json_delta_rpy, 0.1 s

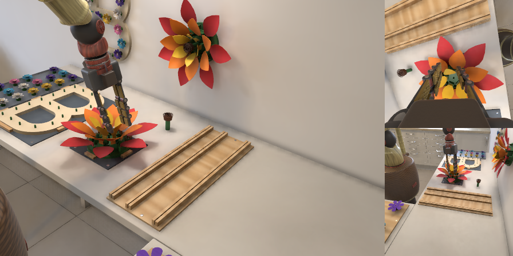R 533 82 101, 16 -15 -97, -99 -1 -17, 41. Base. Camera 53 -737 647, 59 62 -51, 74 -66 6

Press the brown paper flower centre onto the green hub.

{"arm": {"position": {"x": 17.6, "y": 3.2, "z": 14.6}, "rotation": {"roll": -0.3, "pitch": 0.9, "yaw": 6.2}, "grip": 0.35}}
